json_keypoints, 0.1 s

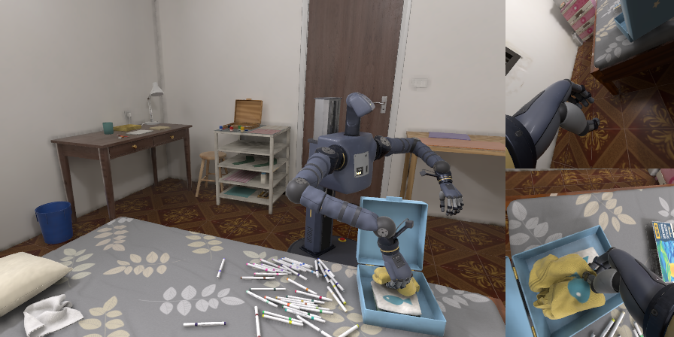R 509 -349 115, -34 37 -87, 89 -16 -42, 0, tips 24 53 120, 21 65 127, 4 49 121, -12 52 122, -28 54 109. L 431 271 177, 6 -6 -100, -77 64 -9, 34, tips 15 -23 124, 21 -71 125, 4 -72 125, -13 -72 122, -28 -74 109. Base. Camera 932 -1333 791, -75 60 -28, 62 78 0
{"right": {"points": [549.3, -393.0, 219.3, 499.6, -347.5, 119.5, 517.5, -350.8, 111.1], "thumb": [23.6, 52.5, 119.6], "index": [20.8, 65.4, 127.1], "middle": [4.0, 49.0, 121.1], "ring": [-12.3, 51.8, 121.9], "little": [-27.8, 53.6, 109.3]}, "left": {"points": [423.3, 278.0, 296.3, 410.0, 287.8, 174.5, 451.1, 253.7, 179.1], "thumb": [14.8, -22.8, 124.4], "index": [21.5, -71.2, 125.0], "middle": [4.1, -71.7, 125.4], "ring": [-12.8, -72.1, 121.6], "little": [-27.8, -74.0, 109.0]}, "base": [0.0, 0.0, 0.000]}

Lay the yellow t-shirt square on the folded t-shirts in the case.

{"right": {"points": [551.1, -396.3, 216.3, 501.8, -351.3, 116.1, 519.6, -354.8, 107.7], "thumb": [21.3, 80.1, 100.6], "index": [19.9, 33.6, 113.3], "middle": [4.4, 46.1, 119.3], "ring": [-13.0, 51.9, 121.9]}, "left": {"points": [423.2, 278.0, 296.4, 410.1, 287.7, 174.6, 450.9, 253.8, 179.1], "thumb": [15.0, -23.4, 124.4], "middle": [4.2, -71.5, 124.7], "little": [-27.8, -74.1, 109.0]}, "base": [0.1, 0.0, 0.000]}
